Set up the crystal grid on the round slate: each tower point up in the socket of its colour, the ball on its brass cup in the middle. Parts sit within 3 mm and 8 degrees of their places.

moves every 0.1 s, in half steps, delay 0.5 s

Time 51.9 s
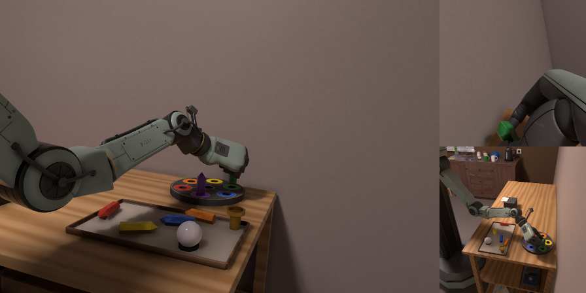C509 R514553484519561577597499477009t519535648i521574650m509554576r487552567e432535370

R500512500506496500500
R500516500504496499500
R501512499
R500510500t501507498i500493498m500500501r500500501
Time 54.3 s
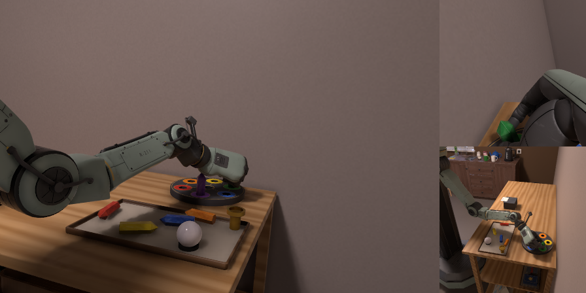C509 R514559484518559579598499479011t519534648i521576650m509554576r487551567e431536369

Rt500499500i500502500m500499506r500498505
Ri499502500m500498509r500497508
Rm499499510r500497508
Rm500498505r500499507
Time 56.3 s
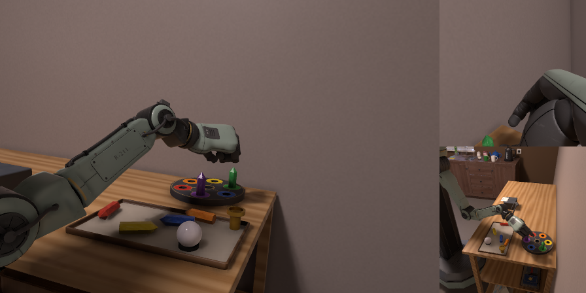C509 R504540465520566572593464508017t519531648i520581650m508552589r487548580e423549350

R480502469477484475500
R479502471476484476500
R477502472474484477500
R477502472473486479500
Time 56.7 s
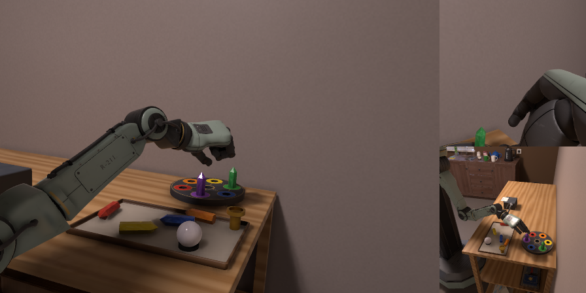C509 R499540457525571565581448527017t519531648i520581650m508552589r487548580e420553343

R479502471474486480500
R479504471474484480500
R480504472473484482500
R479504473471484483500
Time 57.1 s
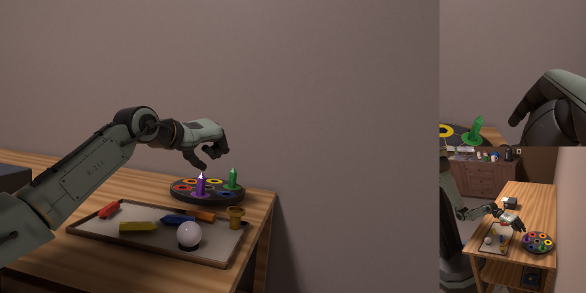C509 R495541450532577555566440546017t519531648i520581650m508552589r487548580e417555338

R477506472470486484500
R479506471470486484500
R480506472468484486500
R480506472468484486500
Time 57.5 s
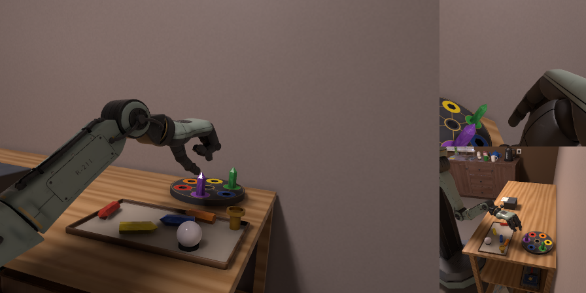C509 R490542443539582543550442565017t519531648i520581650m508552589r487548580e415556335

R480506472470484487500
R480510472468484488500
R480510472468482488500
R480510472469482490500
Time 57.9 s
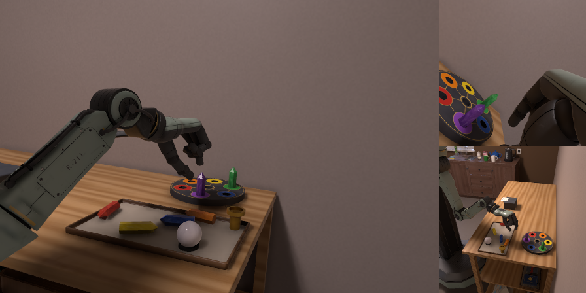C509 R486543436545585528534455582017t519531648i520581650m508552589r487548580e414556334

R479514471469484493500
R478516469471484491500
R478520466475486493500
R478524466480488496500
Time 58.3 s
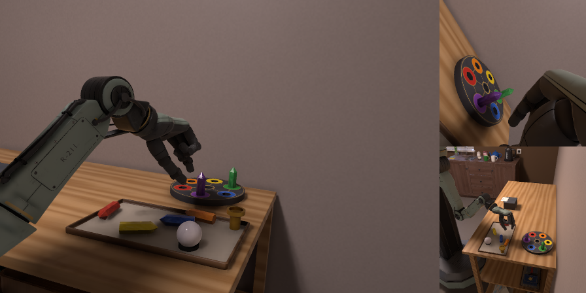C509 R482545429552584514518473595017t519531648i520581650m508552589r487548580e414556335

R484520474490494498500
R490514482496498498500
R495508491
hold
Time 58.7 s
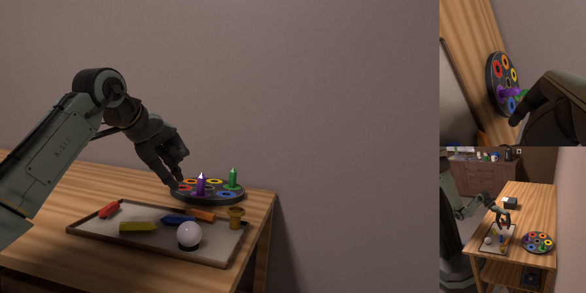C509 R477549421557582503505493600017t519531648i520581650m508552589r487548580e413557334

hold
hold
R506514500
R508530500501500501500
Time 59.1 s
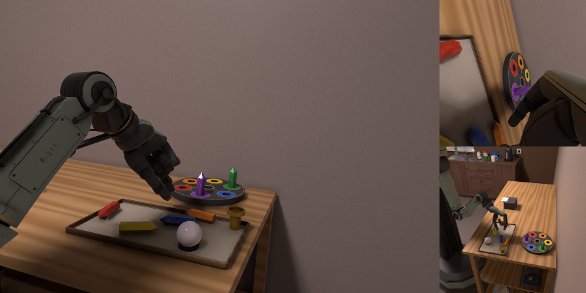C509 R474552417558582500502498600017t519531648i520581650m508552589r487548580e410558330

R513546499
R516554499
R511552501
R507540502i500498500
R504528499t500504500i501495500
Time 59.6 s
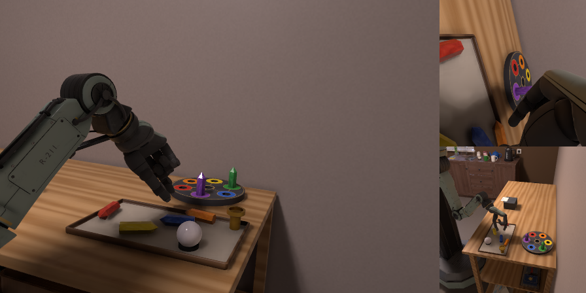C509 R475554417558582500502498600017t519531648i520581650m508552589r487548580e409558328

R501516499t500507501i501494500
R500506500t500509501i501494500
Rt501504500i501494500
Ri500497499
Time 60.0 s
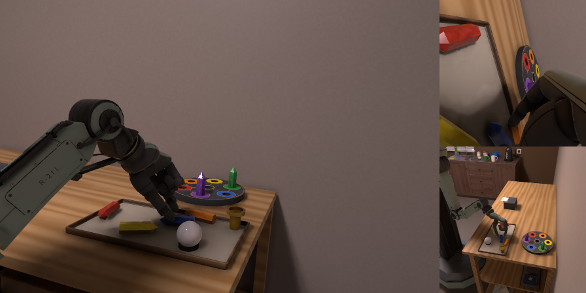C509 R478565417557582500502498600017t519531648i520581650m508552589r487548580e407559324

Rt502508497i501490497m500500499r500500499
R501506499499500501500t503515496i503485495m500500496r500500496
R501504499t503519494i503481494
R501500499i503480494m500500496r500500496
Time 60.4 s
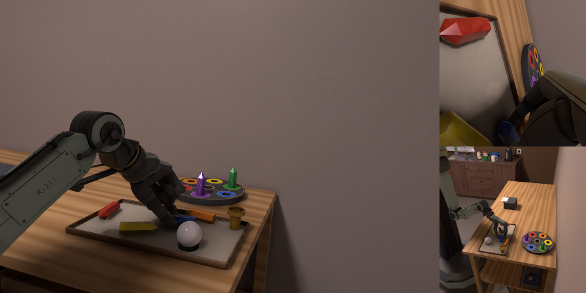C509 R478568417558582501502497600010t518536649i521578651m508552589r487548580e407559323

R499492499t502518495m500500496r500500497
R497476500m500500496r500500497
R497460500t501513497i502487496m500500496r500500497
R497458500t501509498i501492498m500500496r500501497
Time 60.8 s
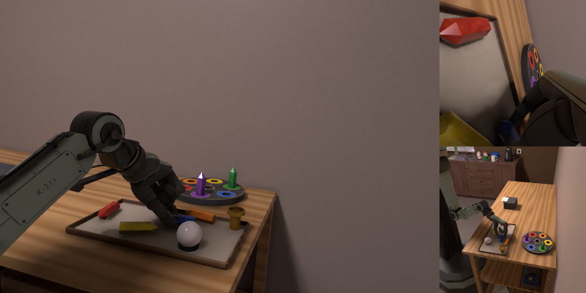C509 R478568417557582501502497600008t519537648i521576650m508552587r487548577e407559323

R497466500t502511497i502490497m500500496r500501497
R499480501t502513496i502488496r500501497
R500494500t502516496i502486496m500501497r500501497
Rt501517495i502484495
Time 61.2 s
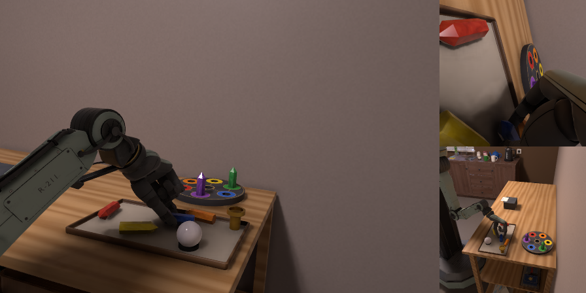C509 R478564417557582501502498600008t519536649i521575650m508553582r487548573e408559325

Rt502519494i503483494r500502499
R500498500i503482494
R503486506t502517495i503484495
R509472513504500502500t501516495
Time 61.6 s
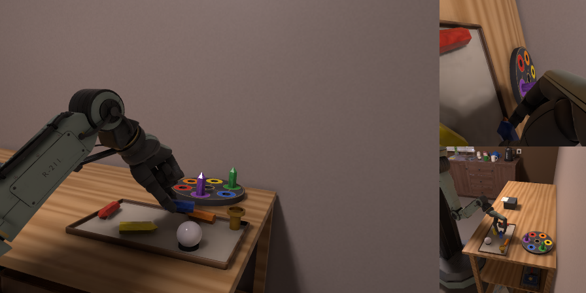C509 R477558417557582501502498600009t519536649i521575650m508553578r487550569e409558328

R517460522514504506500t501516496i502485496
R524454530523506511500t501515496i502486496
R524460530530508513500
R523472525532508514500
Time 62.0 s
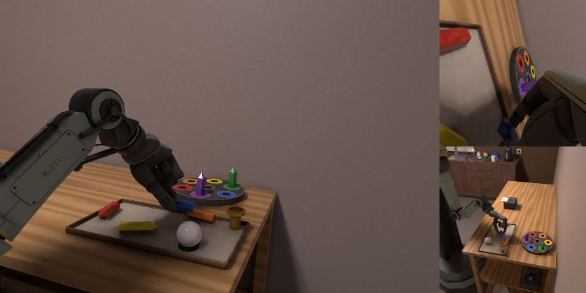C509 R478558417557582501502498600008t519536649i521575650m509554576r487552568e410558329

R520480522533506516500
R520484522533504516500
R521488524530502519500i501486496
R523488525530502521500
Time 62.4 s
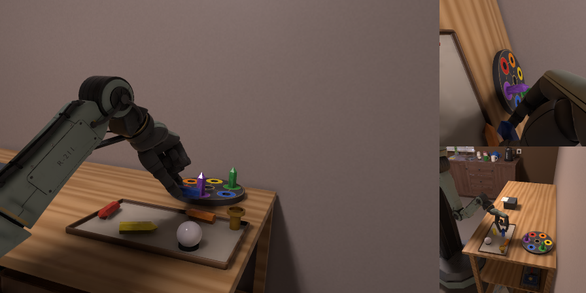C509 R482549423552585510506485599009t519536649i521575650m509554576r487552568e415556333

R526490525530500524500
R526492525526498525500
R526494525523498528500
R524494527520498531500
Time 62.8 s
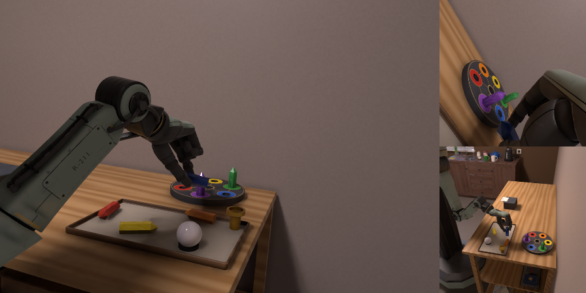C509 R486545429542586529513463592009t519536649i522575650m509554576r487552568e417556332

R525494528515498532500
R525494528512498535500
R525496528508498536500
R525496528505500536500
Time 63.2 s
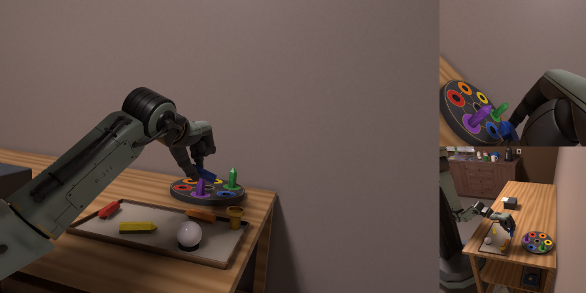C509 R491543436524585547522448583009t519536649i521575650m509554576r487552568e422555333

R525494531502500536500
R525496531501500537500
R527496530500502535500
R527498530497502535500
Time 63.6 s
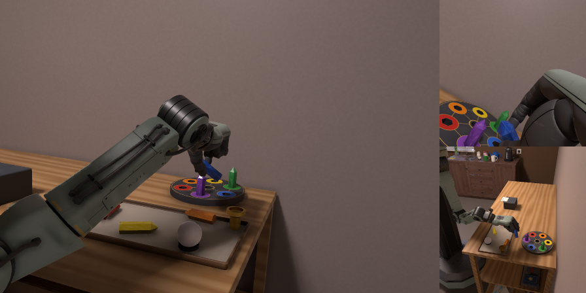C509 R495542443501583556535447577009t519536649i521575650m509554576r487552568e431551338

R525498531495502537500
R524500530495504537500
R524504530494506535500
R525508531493506534500
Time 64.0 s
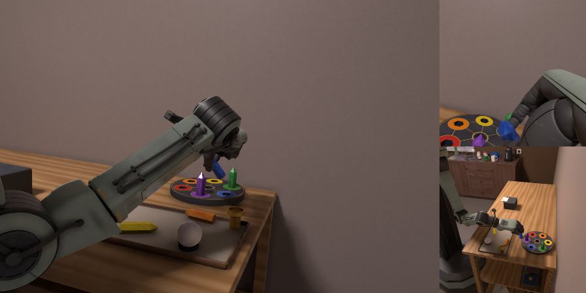C509 R500541450478579557548458577009t519536649i521575650m509554576r487552568e442545345

R525516534494508532500
R525526534493508531500
R521538529495506524500
R516546523496504514500
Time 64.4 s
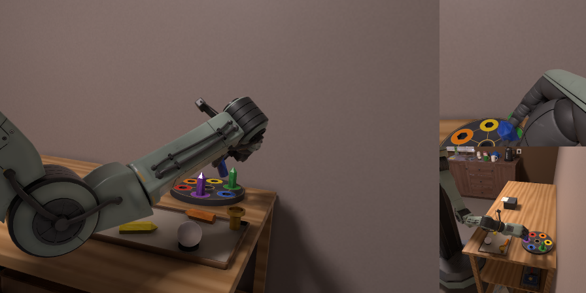C509 R505541457457571555560476577009t519536649i521575650m509554576r487552568e451536351

R508540512
R504524504
R500512500t501512497i502488497r499500499
Rt500508498i501492498
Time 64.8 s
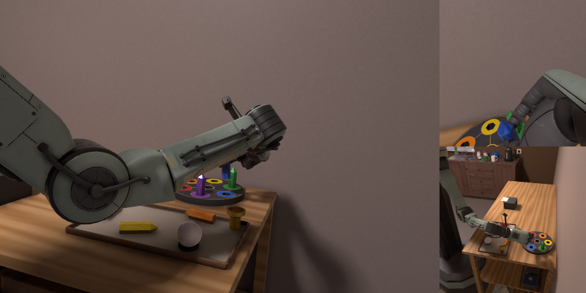C509 R510545464442561554566497575009t519536649i521575650m509554576r487552568e458527357

R499500499500502500500t500506498i501494498
R500500500m500500501r500500501
R500502500
R499508501500498500500
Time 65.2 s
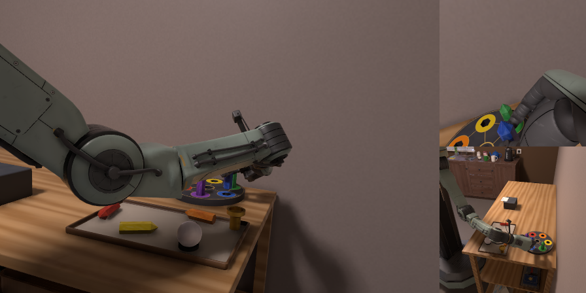C509 R511552467440559554567500574009t519536649i521575650m509554576r487552568e459526358

R497514500500496500500
R499512499
R499510499t501508498i501493498r500499501
R500508500t501509498i501492498
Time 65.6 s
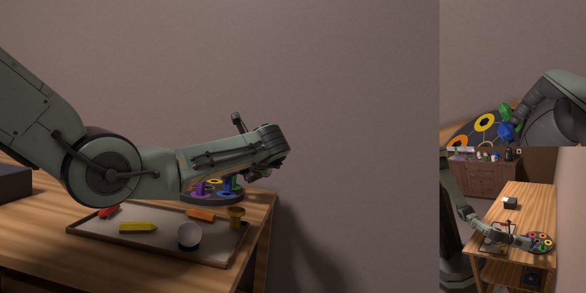C509 R511553467441559555568500573010t518535648i521575650m509554576r486552567e459526358

R500508500t501511498i501490498r500500499
R500508500t502512497i502489497m500500499
R500508500t501513497i502487496
Rt502514496i503486495
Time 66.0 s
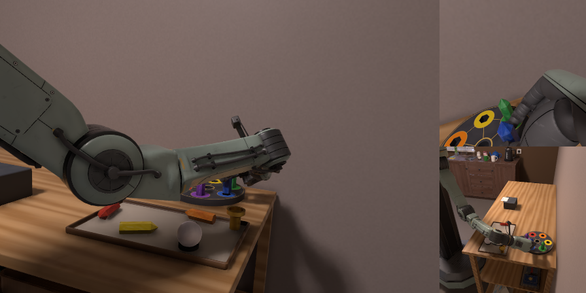C509 R511555466440559554567500575010t518536648i521575650m509554577r486552568e459526358

Ri502486496
Rt502515496i502487496
hold
R500500500
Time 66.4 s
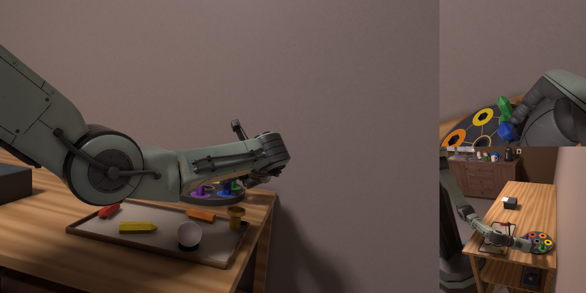C509 R511557466440559554567500575009t518536648i521575650m509554576r486551568e459526359

R500504500
R500508500
R500506500
R500504500t501511497i501490497
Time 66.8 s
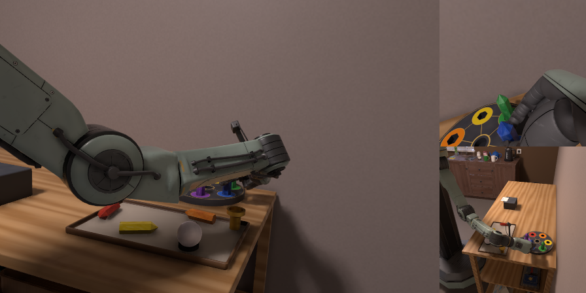C509 R511557467440559554567500575009t519536648i521575650m509554576r486551567e459526359

Rt500504499i500497499
Rt500499500i500501500
hold
Rt500499500
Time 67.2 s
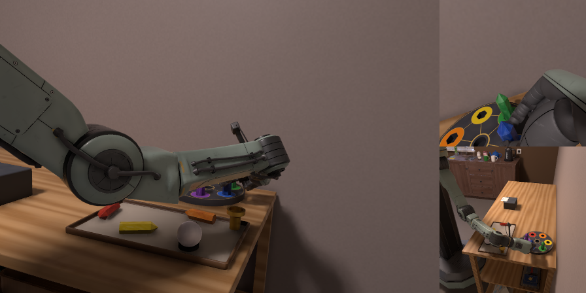C509 R511559467440559554567500575009t519536648i521575650m509554576r486551567e459526359

Rt500499500i500501500
Rt501497500i500503500
Rt501496500i500504500
Rt500497500m500500501r500499501
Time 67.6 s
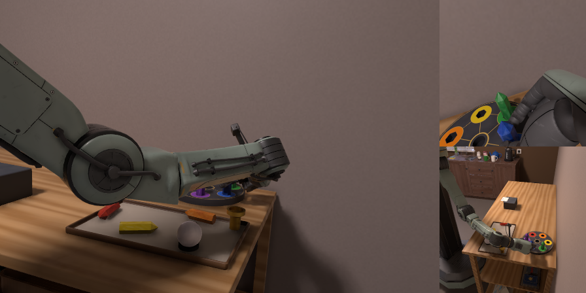C509 R511559467440559554567500575011t518535649i521576650m509554576r486551567e459526359

Rt500499500m500499507r500498506
Ri499501500m500498509
Rm499498509r500500508
Rm499500507r501499507
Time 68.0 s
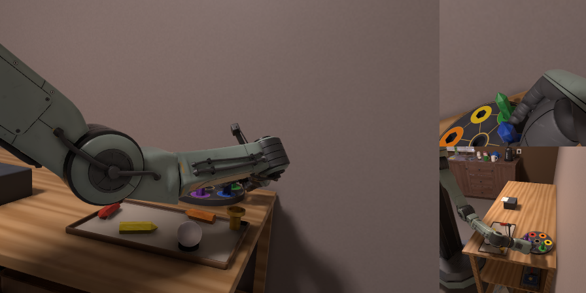C509 R511559467440559554567500575014t519533649i521578650m509554576r486551567e459526359

R500490497m499501504
R502474496m500501502
R502452487t501500500m500501502r500500501
R500432479501498499500
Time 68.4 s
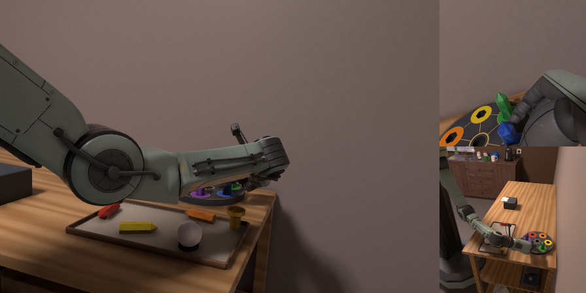C509 R511559467440559554567500575016t519531649i520581650m509552583r486549573e459526359

R490422466502494490500
R481424455503488479500
R470444452503484473500
R466464453502482469500
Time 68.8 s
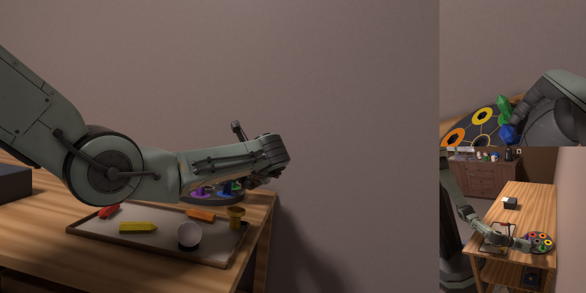C509 R511553465440559554567500574017t519531649i520582650m508552588r487549579e459526358

R461478454500480467500
R459486454499480469500
R457494452499482469500
R457498452499482469500
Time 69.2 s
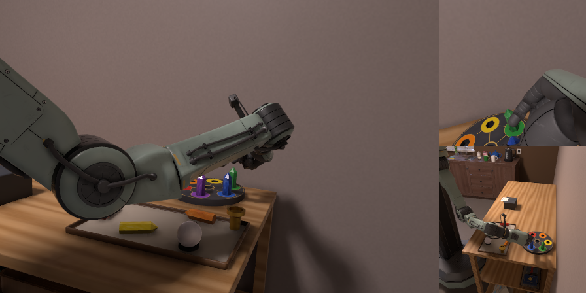C509 R508539457444565552562491578017t520531649i520581650m508553589r487549579e457531353

R456500454496482469500
R456504454495482467500
R454506455493482468500
R454506455490482468500
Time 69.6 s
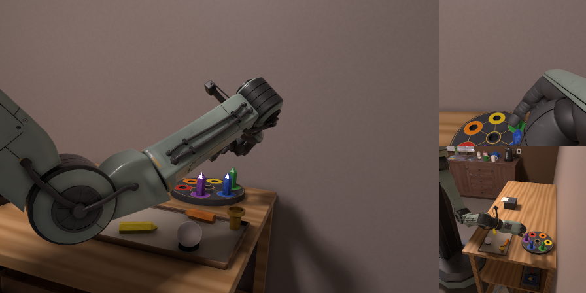C509 R499535445458579544546476586017t520531649i520581650m508553589r487549579e451538348

R456508457487480471500
R456510457486480472500
R456512457485480471500
R457514455483480472500
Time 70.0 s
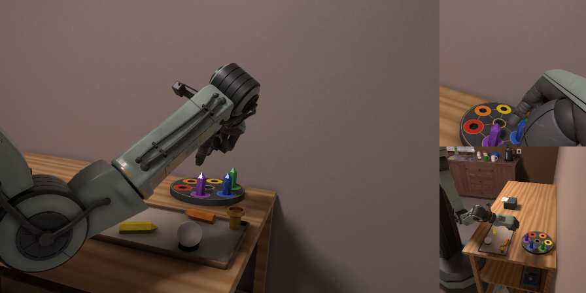C509 R491535436472588538530470591017t520531649i520581650m508553589r487549579e443544343

R458518457480480475500
R458524460479480476500
R460528461479478476500
R461532460480480478500
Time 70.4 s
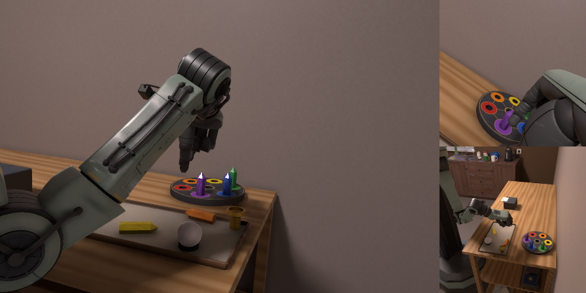C509 R482537425490596527511474596017t520531649i520581650m508553589r487549579e437548341

R465538461484484485500
R471540467489488491500
R481530476493494495500
R489520485496498498500
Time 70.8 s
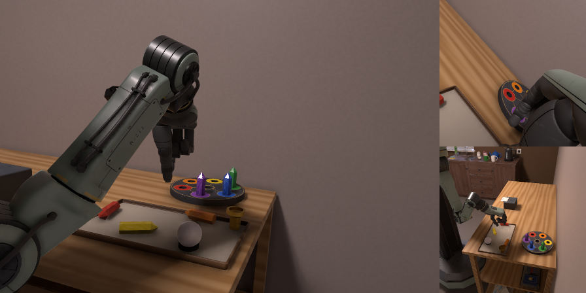C509 R473542415506599513492487599017t520531649i520581650m508553589r487549579e431551339

R495510494
hold
hold
R497514500
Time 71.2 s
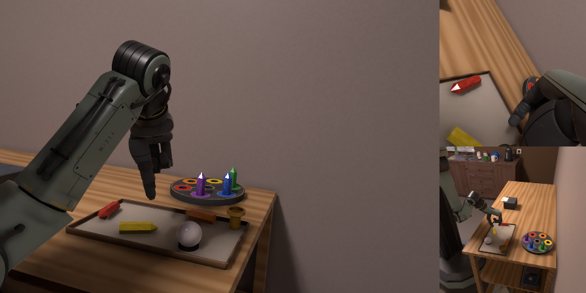C509 R467550407517598505481499598017t520531649i520581650m508553589r487549579e423555334

R493530498
R490544498
R489552497
R492550497
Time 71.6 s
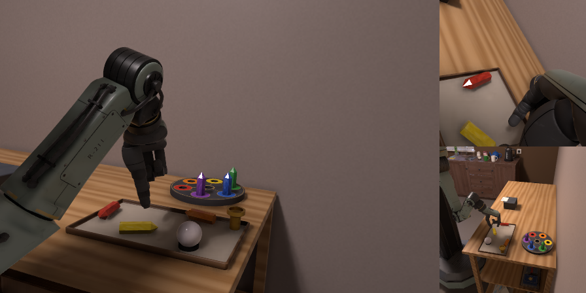C509 R466552405517598503480500598017t520531649i520581650m508553589r487549579e422555333

R493540498t500502500i500498500
R496526498t500505500i501495500
R497514500
R500506500t500505500i501495500
